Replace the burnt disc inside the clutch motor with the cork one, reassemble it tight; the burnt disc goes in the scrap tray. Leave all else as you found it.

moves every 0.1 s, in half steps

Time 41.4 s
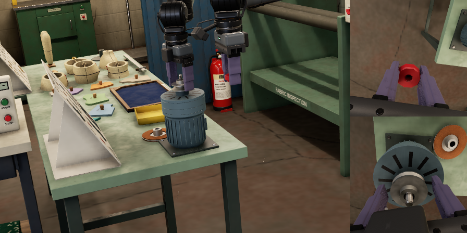C518 R494613672500600500447500585076e510545760 L528598617499600500474500597032e603540647

R500500500
R500500500500500500460
R500500500500500500460
R500500500500500500460
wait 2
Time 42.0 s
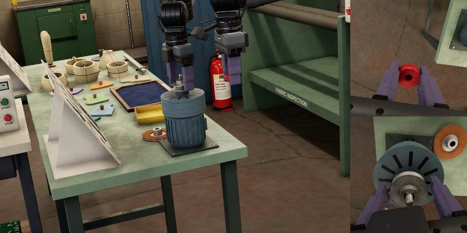C518 R494613672500600500447500585065e510545760 L528598617499600500474500597032e603540647

R500500500500500500460
R500500500500500500490
R500500500500500500490
R500500500500500500490
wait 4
R500478500
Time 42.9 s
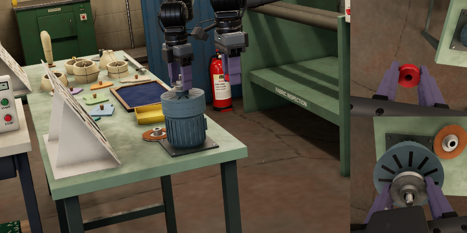C518 R494613672500600500447500585055e510545760 L528598617499600500474500597032e603540647

R500454500
R498438499
R496432500
R484448503500498500500
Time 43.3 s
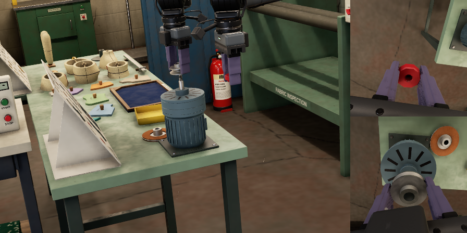C518 R493599672500600499447500585055e509545761 L528598617499600500474500597032e603540647

R468472505500494500500
R443494509500492500500
R422512514500490500500
R413534516502490501500
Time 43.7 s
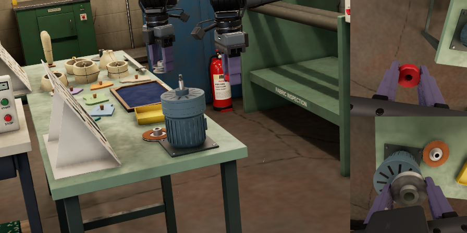C518 R479600674500600500441500581055e510545760 L528598617499600500474500597032e603540647

R413550516501490503500
R416560513499488502500
R425568512500488500500
R439574509499490502500
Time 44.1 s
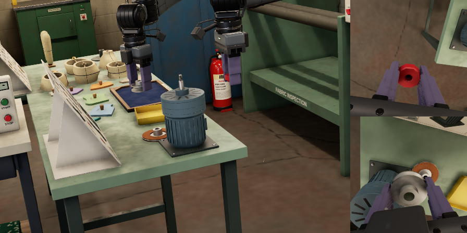C518 R462614676500600500435500576055e508546754 L528598617499600500474500597032e603540647

R450580507499490502500
R466586506499488502500
R478590502499488502500
R489598502500492500500
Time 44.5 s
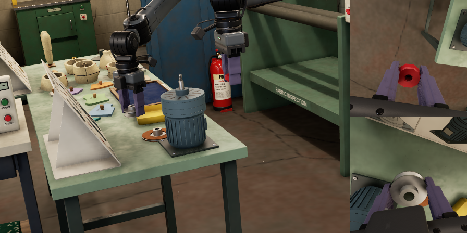C518 R455634678500600500428499570055e502545748 L528598617499600500474500597032e603540647

R496602500498494499500
R500596500
R500586500
R501564498
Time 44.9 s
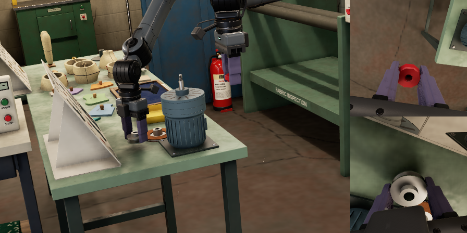C518 R455655678500600500427500568055e494543738 L528598617499600500474500597032e603540647

R500540500
R499518502
hold
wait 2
R500500500500500500518
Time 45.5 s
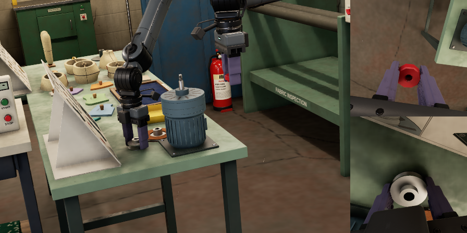C518 R455658678500600500427500568055e491541733 L528598617499600500474500597032e603540647

hold
hold
hold
hold
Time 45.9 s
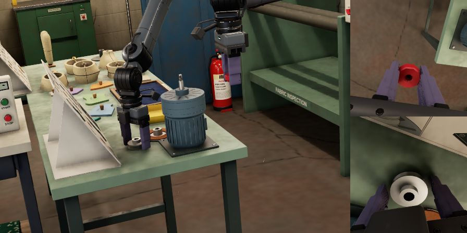C518 R455658678500600500427500568073e491541733 L528598617499600500474500597032e603540647

hold
R501486498
R501462498
R502436501500500500484
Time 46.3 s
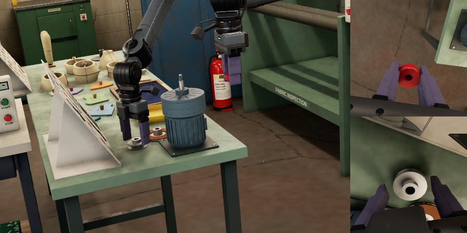C518 R455652677500600499427500568073e494542736 L528598617499600500474500597032e603540647

R501412503
R502398501
R502398501502504501500
R509402499502508501500
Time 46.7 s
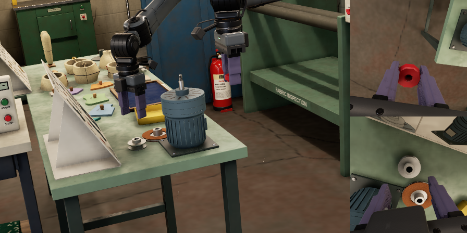C518 R455630677499600500429500570058e502545748 L528598617499600500474500597032e603540647

R520408497501510498500
R536414494501510498500
R548420490500510500500
R562428489500512500500
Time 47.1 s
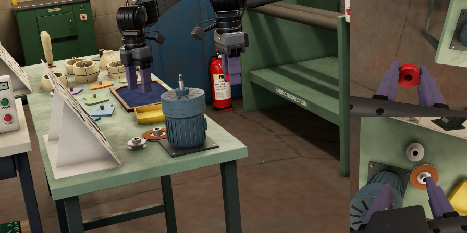C518 R464612676499600499434500575057e508545754 L528598617499600500474500597032e603540647

R573432489503512499500
R584440487503512499500
R592452483500512500500
R589468484500510500500
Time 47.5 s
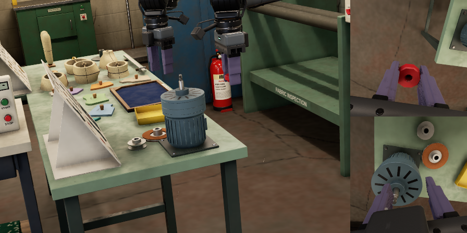C518 R483599673499600500441500581057e509545760 L528598617499600500474500597032e603540647

R573486487501510498500
R553508490501510498500
R533528493500508500500
R516550497500504500500
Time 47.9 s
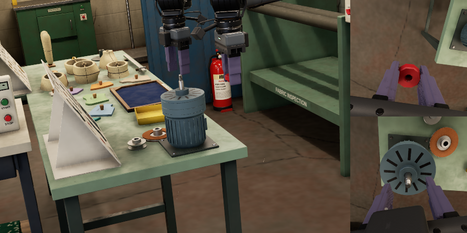C518 R493603672499600500447499585057e508545761 L528598617499600500474500597032e603540647

R507572498
R503574499
R500556500
R497532501
